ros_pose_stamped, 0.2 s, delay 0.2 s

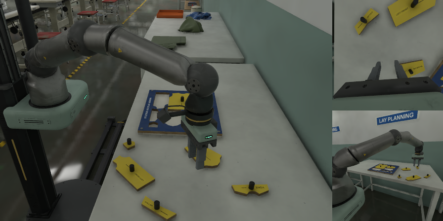R 625 -400 81, 0 0 -100, -39 92 0, 38. Base. Camera 586 -958 541, -6 87 -49, 100 7 0
pose: {position: {x: 0.6252, y: -0.3995, z: 0.0813}, orientation: {x: -0.200, y: 0.980, z: -0.001, w: 0.001}}
gripper: {position: 0.0385}
base: {forward: 0.0000, left: 0.0000, turn_left: 0.000}

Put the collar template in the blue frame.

pose: {position: {x: 0.6251, y: -0.3994, z: 0.0811}, orientation: {x: -0.200, y: 0.980, z: -0.002, w: 0.001}}
base: {forward: 0.0000, left: -0.1047, turn_left: 0.002}
